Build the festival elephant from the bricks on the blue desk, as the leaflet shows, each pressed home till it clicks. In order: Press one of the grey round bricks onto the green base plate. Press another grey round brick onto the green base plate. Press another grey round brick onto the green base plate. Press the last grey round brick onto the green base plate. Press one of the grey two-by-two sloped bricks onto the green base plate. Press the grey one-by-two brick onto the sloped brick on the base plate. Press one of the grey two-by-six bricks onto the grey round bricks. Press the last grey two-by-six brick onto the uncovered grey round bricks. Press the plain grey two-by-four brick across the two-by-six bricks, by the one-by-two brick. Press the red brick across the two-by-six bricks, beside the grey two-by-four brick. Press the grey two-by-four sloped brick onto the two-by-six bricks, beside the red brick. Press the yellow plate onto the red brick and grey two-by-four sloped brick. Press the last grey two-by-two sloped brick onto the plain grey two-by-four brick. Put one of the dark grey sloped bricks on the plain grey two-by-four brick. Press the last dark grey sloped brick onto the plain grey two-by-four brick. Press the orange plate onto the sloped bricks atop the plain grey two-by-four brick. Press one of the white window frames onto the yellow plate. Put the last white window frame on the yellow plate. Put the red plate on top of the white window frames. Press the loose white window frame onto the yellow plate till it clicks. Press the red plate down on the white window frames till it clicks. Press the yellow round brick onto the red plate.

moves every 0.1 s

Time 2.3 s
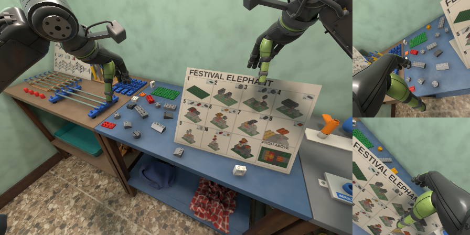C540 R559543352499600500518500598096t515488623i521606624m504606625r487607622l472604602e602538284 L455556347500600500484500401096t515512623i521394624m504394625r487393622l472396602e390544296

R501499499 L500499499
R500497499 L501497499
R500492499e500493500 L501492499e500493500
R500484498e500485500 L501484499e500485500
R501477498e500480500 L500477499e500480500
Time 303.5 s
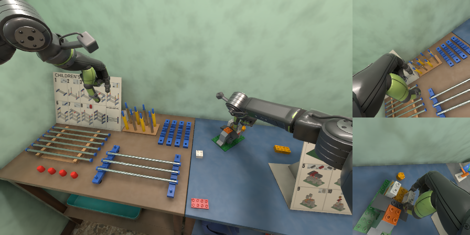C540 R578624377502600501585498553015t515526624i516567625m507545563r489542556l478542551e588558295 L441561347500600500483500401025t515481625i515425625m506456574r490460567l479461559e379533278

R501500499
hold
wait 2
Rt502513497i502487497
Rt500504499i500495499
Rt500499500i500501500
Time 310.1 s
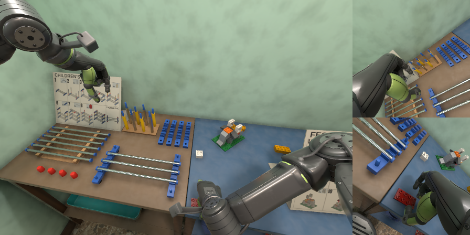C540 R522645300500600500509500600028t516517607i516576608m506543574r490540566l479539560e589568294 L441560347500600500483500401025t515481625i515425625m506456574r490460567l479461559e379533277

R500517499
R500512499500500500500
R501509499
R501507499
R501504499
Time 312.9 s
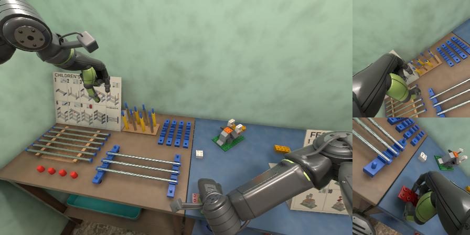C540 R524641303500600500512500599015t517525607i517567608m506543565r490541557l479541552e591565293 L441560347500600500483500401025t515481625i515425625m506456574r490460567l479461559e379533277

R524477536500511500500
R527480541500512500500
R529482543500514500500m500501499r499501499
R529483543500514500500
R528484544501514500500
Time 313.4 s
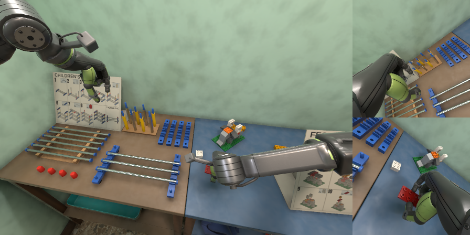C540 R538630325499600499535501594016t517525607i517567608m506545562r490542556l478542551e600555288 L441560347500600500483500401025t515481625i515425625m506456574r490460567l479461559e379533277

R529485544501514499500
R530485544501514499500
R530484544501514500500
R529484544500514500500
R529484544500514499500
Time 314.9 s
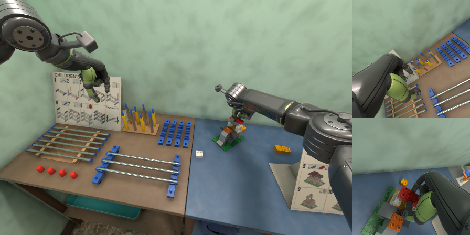C540 R576619383500600500584500555016t517525607i517567608m506545562r490542556l478542551e581557297 L441560347500600500483500401025t515481625i515425625m506456574r490460567l479461559e379533277

hold
hold
R499500495503498503500
R497500491505497506500
hold
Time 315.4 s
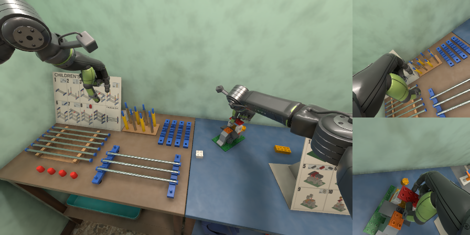C540 R575619382496600504583501556016t517525607i517567608m506545562r490542556l478542551e586556295 L441561347500600500483500401025t515481625i515425625m506456574r490460567l479461559e379533277

R500499497501500502500
R500502499
R500505499
R500505499
R501503498
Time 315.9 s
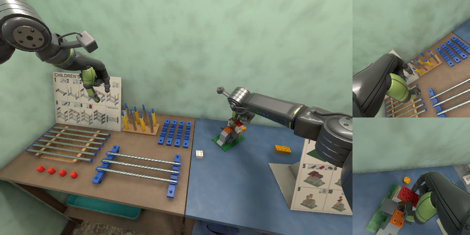C540 R575621382494600504583502556016t517525607i517567608m506545562r490542556l478542551e587557295 L441561347500600500483500401025t515481625i515425625m506456574r490460567l479461559e379533277

R501502498
R501503498
R500504499
R501507499
R501509499
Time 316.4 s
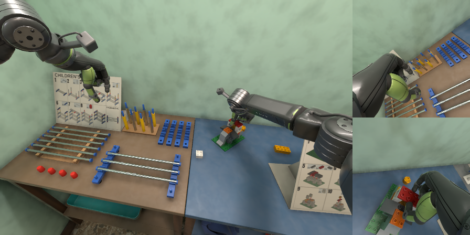C540 R575622382494600505583502556016t517525607i517567608m506545562r490542556l478542551e587558296 L441560347500600500483500401025t515481625i515425625m506456574r490460567l479461559e379533277

R501510499
R501510499
R501510498
hold
hold
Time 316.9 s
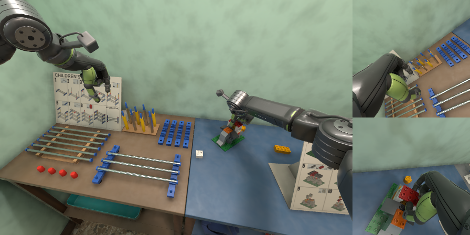C540 R575624382494600505583502556015t517526606i518566606m506545562r490542556l478542551e586559296 L441560347500600500483500401025t515481625i515425625m506456574r490460567l479461559e379533278

R501502498
R501499498
R501499498
hold
hold
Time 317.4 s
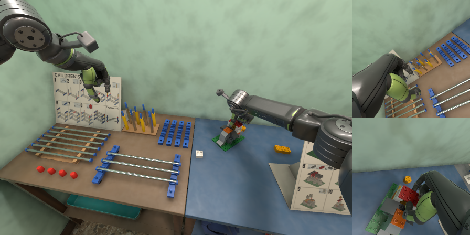C540 R575623382494600505583502556015t518526606i517566607m506545562r490542556l478542551e587558295 L441561347500600500483500401025t515481625i515425625m506456574r490460567l479461559e379533277

R501499498t499505498i501494498
R501498499t500499500i500499500
R501497499t500498500i500502500
R501495499t500496500i500503500
R501492498t499494501i499506500m500499503r500499502l500499501
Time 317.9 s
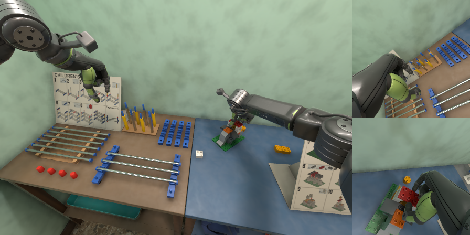C540 R575622382494600505583502556020t517522607i517569607m506545562r490542556l478542551e587558295 L441560347500600500483500401025t515481625i515425625m506456574r490460567l479461559e379533277

R501490498t499495500i499506500m500499506r501497503l501498505
R500490499t499498499i499504500r500499506l500499504
R500492499m500500506r500499504l501498504
R500494499m500500506r500500503l500499504
R501497499r500500502l501499504
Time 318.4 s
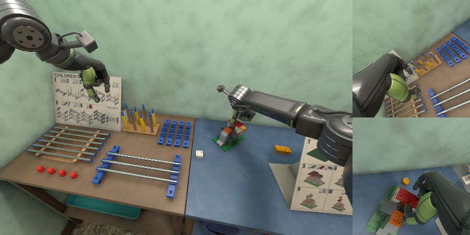C540 R575618382494600505583502556025t516519606i516574607m506544572r490540562l478539557e587556295 L441560347500600500483500401025t515481625i515425625m506456574r490460567l479461559e379533277

Rm500500503r500500502
Rr500500502
Rt500504500i500495500r500500503l500500501
Rr500500502
R500499498500500499500i501495500
Ri501495500
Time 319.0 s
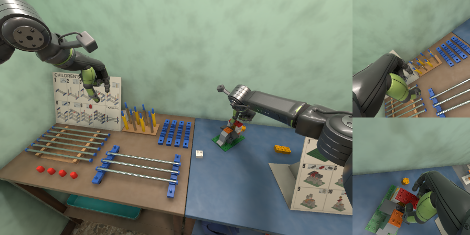C540 R575619382495600504583502556019t516523606i517570607m506544574r490540566l479539560e587556295 L441560347500600500483500401025t515481625i515425625m506456574r490460567l479461559e379533277

R500498498499500499500t501501500
R501498498499500499500t501503500i500496500
R500499498499500499500t501504500i500496500
R500499498499500499500t500504500i500496500
R500499498499501498500t500504500i500496500
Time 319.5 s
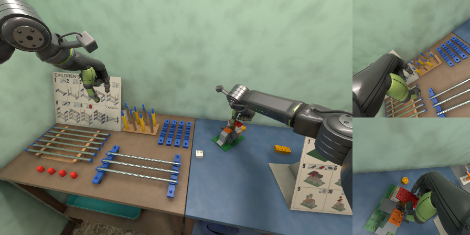C540 R575618381497600503583501556012t517527606i518563607m506544574r490540566l479539560e586555296 L441560347500600500483500401025t515481625i515425625m506456574r490460567l479461559e379533277

R501498498t500504500i500496500
R501498498500500499500i500495500
R501499498499500499500t500503500i500495500
Rt500503500i500497500
R500502498t500504500
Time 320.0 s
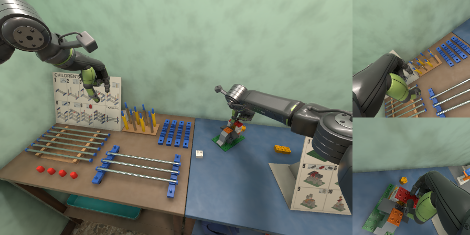C540 R575618381499600501583500555003t517532606i518557608m506544574r490540566l479539560e585555296 L441560347500600500483500401025t515481625i515425625m506456574r490460567l479461559e379533277

R500505498t500504500i500499500
R500508498t500504500
R500509499t500499500
R500511498t501501499i501497499m500500499r500500499l500500499
R500513498t501504498i501494498m500500497r500500497l501500497
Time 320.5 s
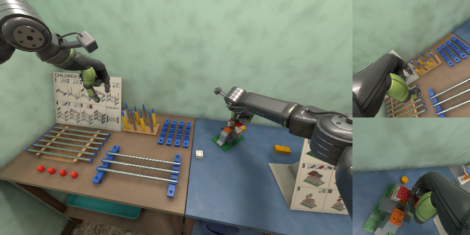C540 R575620381499600502583499555000t517536605i519556606m506544574r490540566l478539560e584557297 L441560347500600500483500401025t515481625i515425625m506456574r490460567l479461559e379533278

R500514498499500500500t501507497i501492497
R501514499t501505499m500500497r500500497l501501497
Rt501503501i501496499m500500497r500500497l501501497
R501512498t500502502i500498500m500500497
R501507498t500499503i500500502m500500497r500500497l500500498
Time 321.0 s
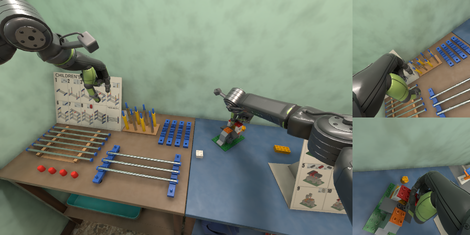C540 R575621382500600502584499555000t518540601i520552604m507544569r490540561l479540555e584557298 L441560347500600500483500401025t515481625i515425625m506456574r490460567l479461559e380533278

R501500498m500500497r500501498l500501498
R501485498
R501472499t500500502i500501501l500501499
R500474498t500499503i499504502m500500505r500500505l500499504
R500488497t500499502i499504501m500500506
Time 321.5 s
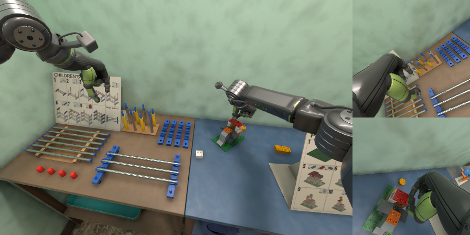C540 R574613381499600501583500555000t518539605i519553607m507544567r490541560l479540554e585552296 L441560347500600500483500401025t515481625i515425625m506456574r490460567l479461559e379533277

Ri499503501m500500506
Rm500500502r500500502l500500502
Rm500500502r500500502l500500502
hold
R502505496m499500502l500500501
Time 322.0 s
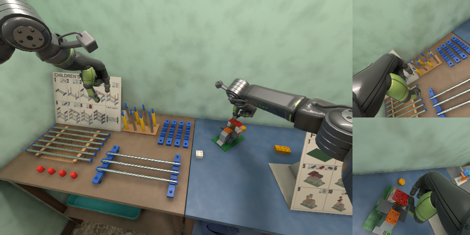C540 R575613381499600501583500555000t518538606i519556608m507544573r490540565l479540559e585552296 L441560347500600500483500401025t515481625i515425625m506456574r490460567l479461559e379533277

R505514492
R506518491m500500501
R504514494
R501509498
R500509499
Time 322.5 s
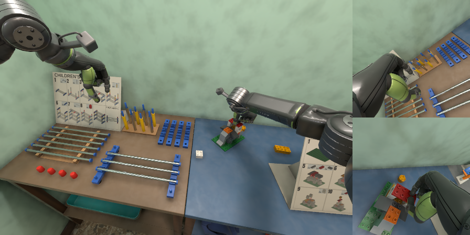C540 R576620379500600501584500555000t518538606i519556607m507543574r490540565l478540559e587555295 L441560347500600500483500401025t515481625i515425625m506456574r490460567l479461559e379533277

R499512498
R499515498
R500517498
R500519498t500499502i499501503
R500519498i499502504
